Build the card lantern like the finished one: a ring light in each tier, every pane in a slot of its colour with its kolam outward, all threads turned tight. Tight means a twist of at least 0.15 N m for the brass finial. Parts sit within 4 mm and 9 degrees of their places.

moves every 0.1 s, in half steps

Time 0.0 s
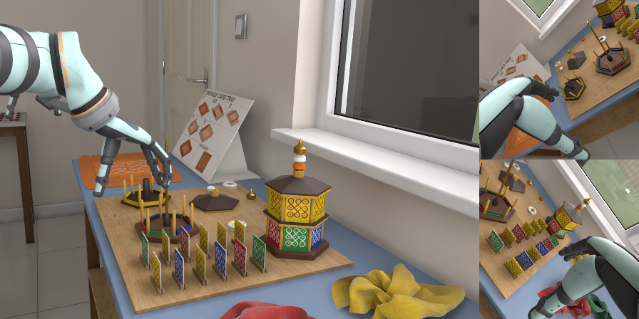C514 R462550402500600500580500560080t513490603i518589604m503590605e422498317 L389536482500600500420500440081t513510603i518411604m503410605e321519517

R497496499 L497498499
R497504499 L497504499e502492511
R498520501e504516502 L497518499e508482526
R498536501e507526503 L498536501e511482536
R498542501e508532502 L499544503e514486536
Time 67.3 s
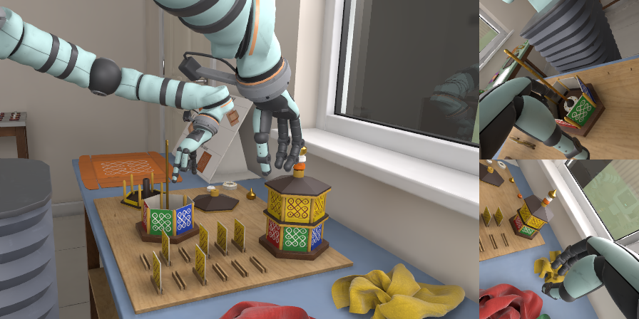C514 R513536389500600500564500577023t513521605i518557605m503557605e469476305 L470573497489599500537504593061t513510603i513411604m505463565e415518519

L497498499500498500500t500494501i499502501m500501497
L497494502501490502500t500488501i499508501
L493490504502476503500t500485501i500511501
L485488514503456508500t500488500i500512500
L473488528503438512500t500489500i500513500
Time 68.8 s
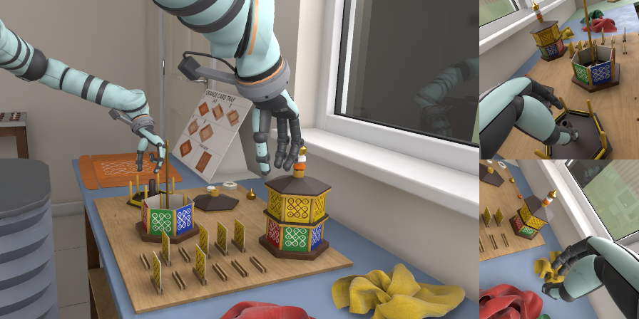C514 R513536389500600500564500577023t513521605i518557605m503557605e469476305 L442578524488591460404501529022t513485605i513437605m505463562e359512539

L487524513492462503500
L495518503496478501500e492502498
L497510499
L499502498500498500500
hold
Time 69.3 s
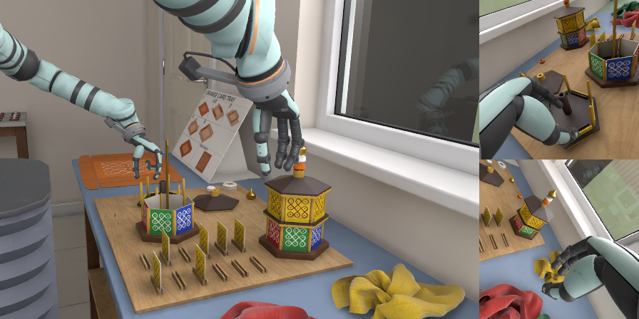C514 R513536389500600500564500577023t513521605i518557605m503557605e469476306 L440583525496589454400500509023t513485605i513436605m505463563e355512539

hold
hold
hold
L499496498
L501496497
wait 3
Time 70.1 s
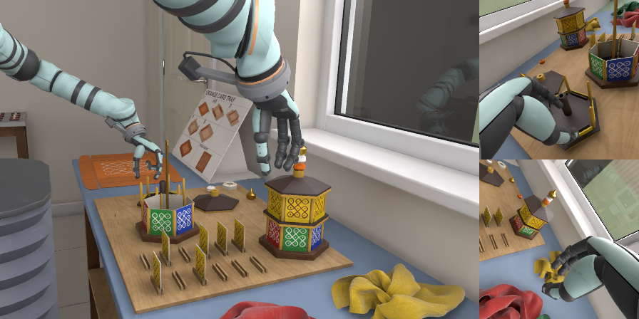C514 R513536389500600500564500577023t513521605i518557605m503557605e469476306 L441583525496589455400500510023t513485605i513436605m505463563e355512539

L507484496
L518474491
L539478486
L557490482
L547508484502498499500
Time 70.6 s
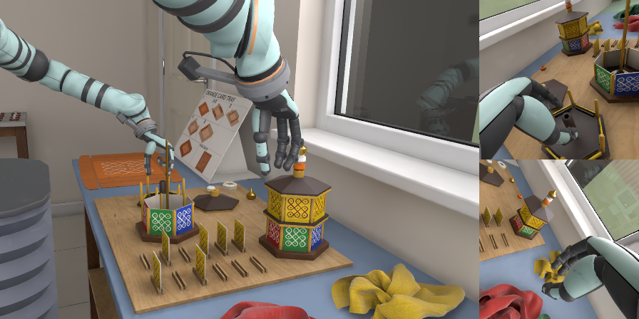C514 R513536389500600500564500577023t513521605i518557605m503557605e469476306 L450580522495589455400500510023t513485605i513436605m505463563e361513539

L522520490
L507514496
hold
L497498499500500500500
hold
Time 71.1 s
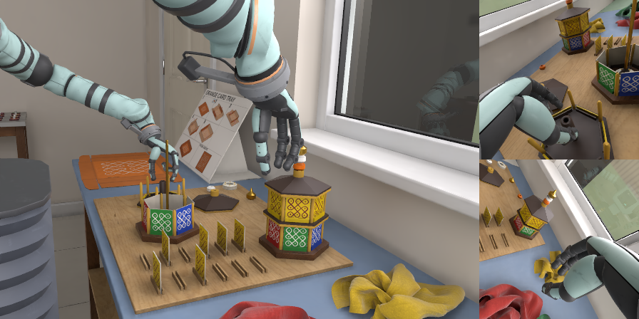C514 R513536389500600500564500577023t513521605i518557605m503557605e469476306 L452583521496589455400500509023t513485605i513436605m505463563e364516539

L500500500t500497500i500502500
L498508501t500495500i500505500
L497516499t500495500
L497520499t500495500i500505500
L497520499t500495500i500505500
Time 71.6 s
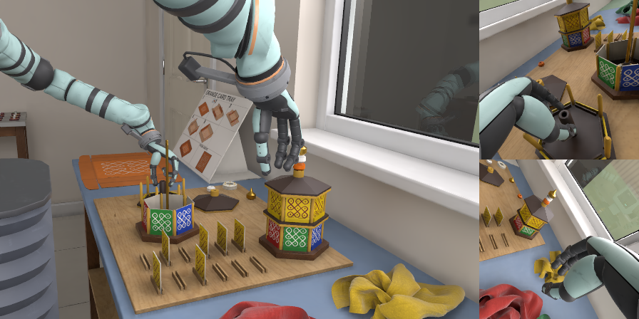C514 R513536389500600500564500577023t513521605i518557605m503557605e469476306 L452587521496589455400500509015t513479605i513441605m505463563e365518538

L497512499t500495500i500505500
Lt500495500i500505500
Lt500495500i500505500
Lt500495500i500505500
Lt500498500i500502500
Lt500494498i501506498m500500499
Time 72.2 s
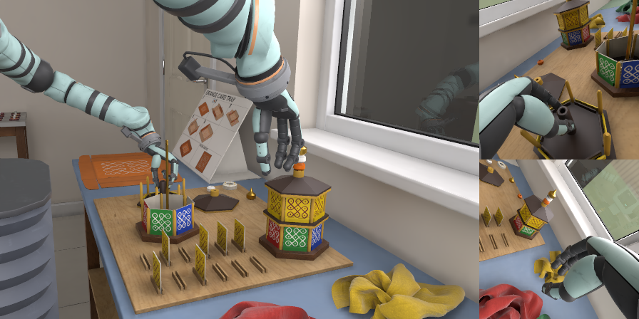C514 R513536389500600500564500577023t513521605i518557605m503557605e469476306 L452588521496589455400500509006t513474605i513447606m505463563e365519537

Lt501488496i502512496m500500497
Lt501483494i502516494
Lm500500497
Li503516494m500500497
Lt502484494
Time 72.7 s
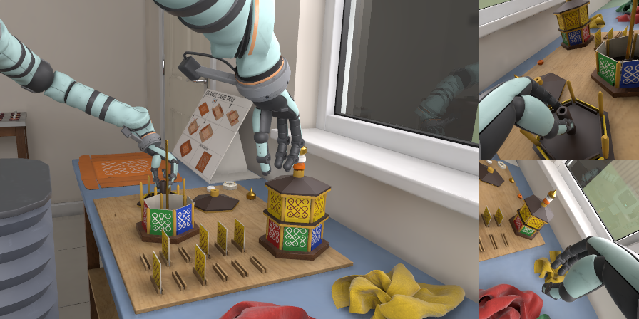C514 R513536389500600500564500577023t513521605i518557605m503557605e469476306 L452588521496589455400500509004t513472604i513448605m505463559e365519537

L499492498500502500500m500500497
L501474497500504500500
L501450494500506500500
L502424482500510500500m500500498
L503408472500516500500
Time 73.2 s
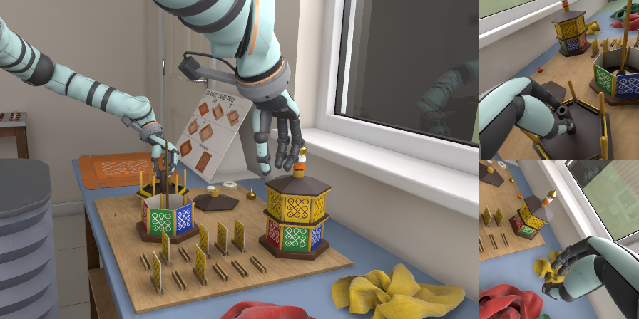C514 R513536389500600500564500577023t513521605i518557605m503557605e469476306 L453578520494589455401500514004t513472604i514448605m505463556e365514539

L505402463500518500500e510446515
L507400460498518501500m500499498
L504400459498520501500
L503400460498520501500
L502400463497522499500
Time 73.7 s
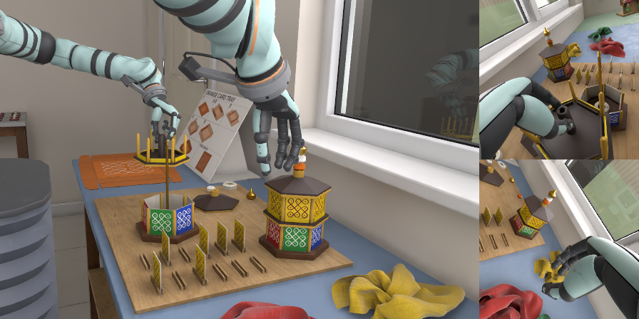C514 R513536389500600500564500577023t513521605i518557605m503557605e469476306 L454552510485589457405499531005t513472604i514448605m505462553e367500542

L501400461499522498500
L504404455500522500500
L510414443498522501500
L521438426498520501500
L531464415500518500500
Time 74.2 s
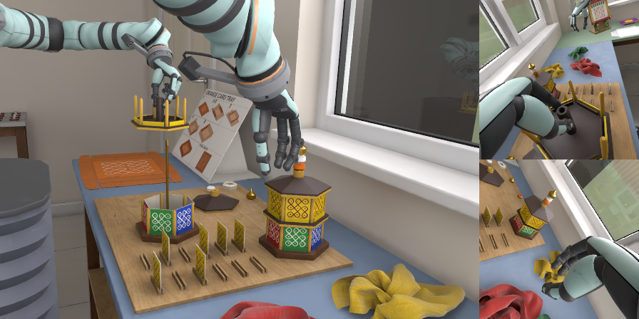C514 R513536389500600500564500577023t513521605i518557605m503557605e469476306 L456529495477589461413499550005t513472604i514448605m505462553e376493543

L534488413499516498500
L531506420499512498500
L521518448499508498500
L508522476e523514492
L499514491500502500500
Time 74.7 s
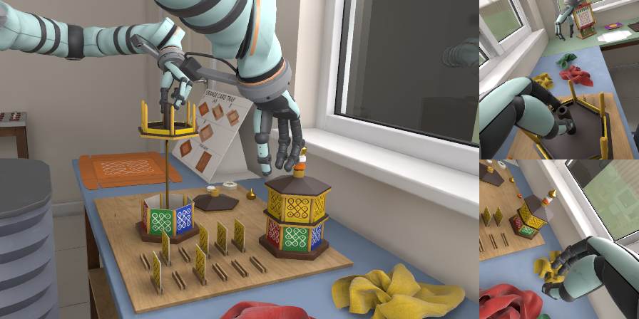C514 R514536389500600500564500577023t513521605i518557605m503557605e469476306 L463532478473589463419500558005t513472604i514448605m505462553e390498539

hold
hold
L498498501t503485495
hold
hold
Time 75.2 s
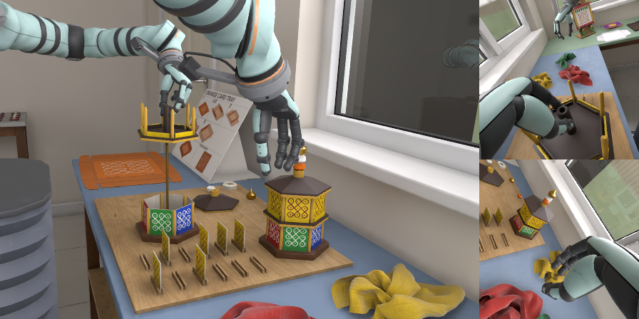C514 R513536389500600500564500577023t513521605i518557605m503557605e469476305 L463533478473589464419500559005t513472604i514448605m505462553e391498539

hold
L497498502
hold
L497496499
L497496499
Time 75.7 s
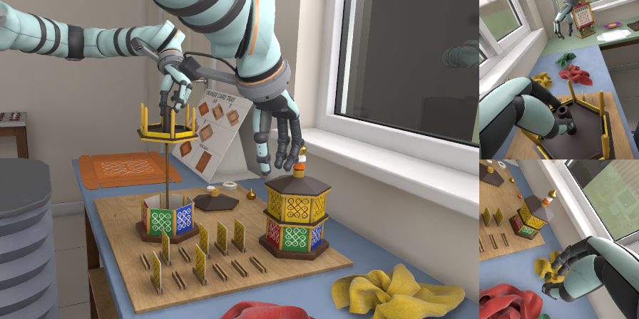C514 R513536389500600500564500577023t513521605i518557605m503557605e469476305 L463533478473589464419500559005t514472604i514448605m505462553e390498539

hold
L497498499499498498500
L494500499499494498500
L494500499498492497500
L494500499498490497500
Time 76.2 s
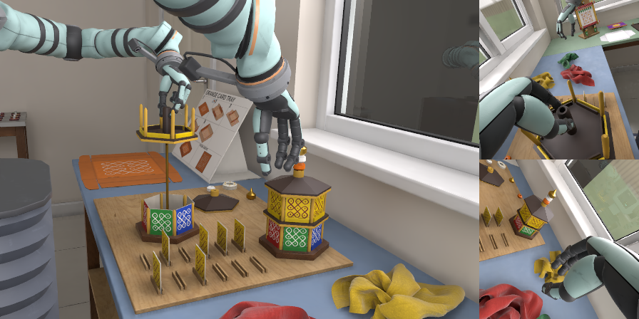C514 R513536389500600500564500577023t513521605i518557605m503557605e469476305 L463533478475589462417501556005t514472604i514448605m505462553e389498540

L496504501499492498500
L496508501
L497510499
L499510498
L499506498
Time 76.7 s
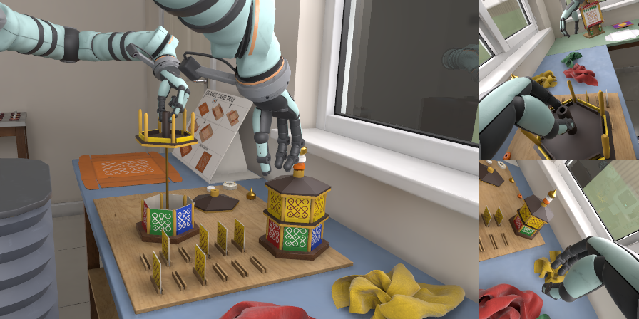C514 R513536389500600500564500577023t513521605i518557605m503557605e469476306 L462536478478589460415502553005t514472604i514448605m505462553e387500540

hold
hold
hold
L498514501
L498532501502498499500
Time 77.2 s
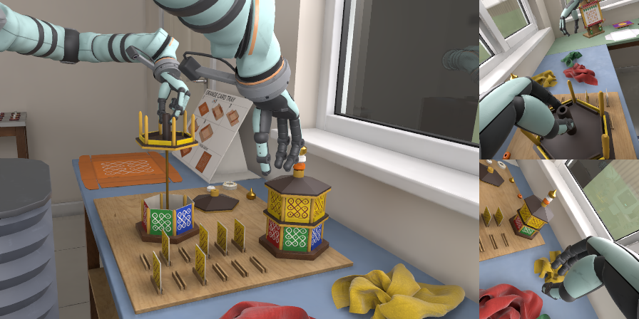C514 R513536389500600500564500577023t513521605i518557605m503557605e469476306 L462538478478589460415502553005t514472604i514448605m505462553e387501540

L498548501
L497560502
L497566499
L497568499
L497566499
